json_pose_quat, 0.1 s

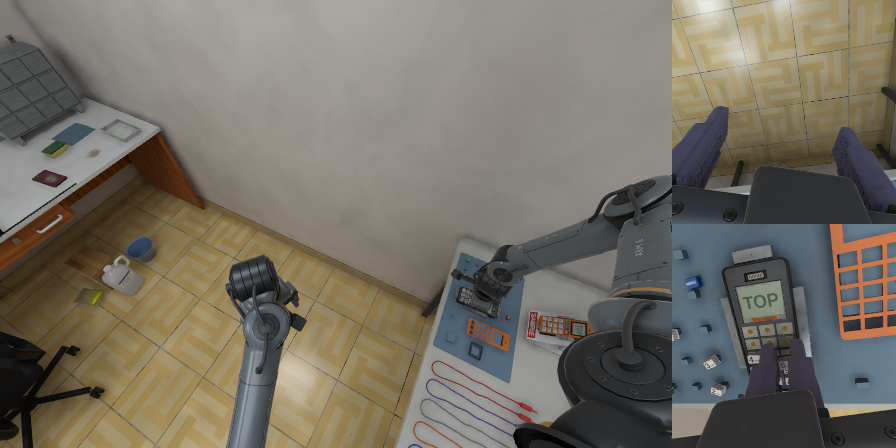R 141 -598 842, -5 -20 -98, -36 92 -17, 12. L 456 -81 1074, 0 0 -100, 0 -100 0, 94. Base. Camera 213 -49 1730, 43 -39 -82, -68 -74 0
{"right": {"position": [0.141, -0.598, 0.842], "rotation": [0.045, 0.177, -0.978, 0.096], "gripper": 0.012}, "left": {"position": [0.456, -0.081, 1.074], "rotation": [0.000, -1.000, 0.000, 0.000], "gripper": 0.094}, "base": [0.000, 0.000, 0.000]}

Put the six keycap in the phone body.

{"right": {"position": [0.141, -0.598, 0.839], "gripper": 0.009}}
